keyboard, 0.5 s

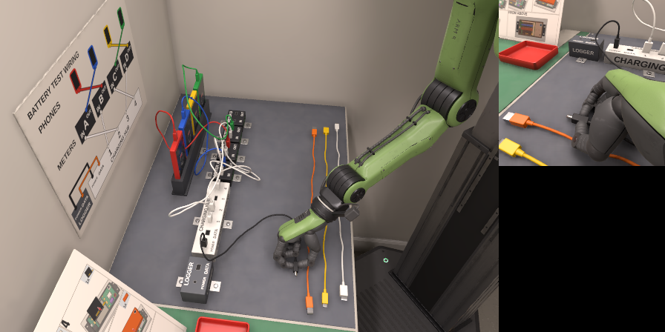R 101 827 465, -2 84 -53, -100 0 3, 0, tips 18 34 106, 19 56 109, 6 44 66, -10 40 59. Base. Camera 824, 0 73 69, 100 0 0

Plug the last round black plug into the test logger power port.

> a38 r27 w1 i10 q11 j12 x1 middle 0 1 -2 ring 0 1 -1
